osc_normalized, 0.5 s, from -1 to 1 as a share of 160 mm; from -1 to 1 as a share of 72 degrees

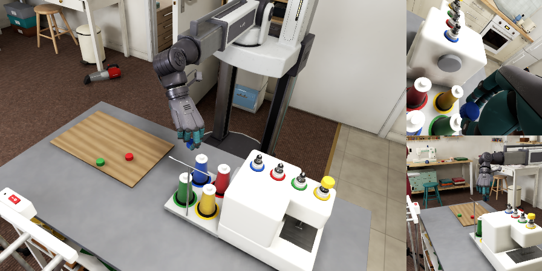R 692 177 243, 1 0 -100, 40 92 1, 22, tips 15 28 122, 23 65 123, 6 65 123, -8 29 65, -17 31 56. Base. Camera 1201 523 798, -65 -39 -65, -56 82 6

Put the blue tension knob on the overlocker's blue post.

[-0.194, 0.583, 0.250, -0.007, 0.001, 0.219, 0.84, 0.000, 0.000, 0.000, 0.000, 0.000, 0.000, 0.000, 0.000, 0.000, 0.000, 0.000, 0.000, 0.000, 0.000, 0.000, 0.000, 0.000, 0.000]
